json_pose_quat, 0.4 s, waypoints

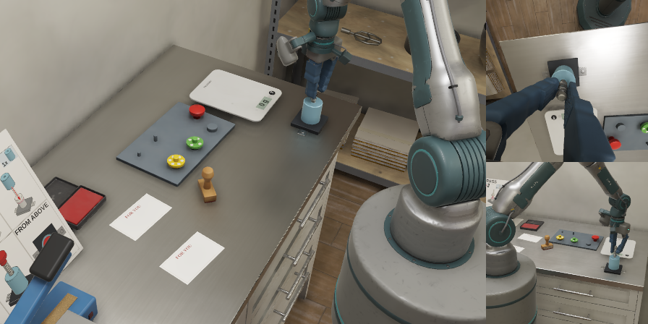R 556 -218 1017, -1 0 -100, 0 100 0, 16. Camera -330 865 1965, 54 -52 -66, -65 -76 7
{"arm": {"position": [0.556, -0.218, 1.017], "rotation": [0.003, 0.001, -1.000, -0.002], "gripper": 0.016}}

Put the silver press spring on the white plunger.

{"arm": {"position": [0.555, -0.218, 1.010], "rotation": [0.000, 0.000, -1.000, 0.000], "gripper": 0.010}}
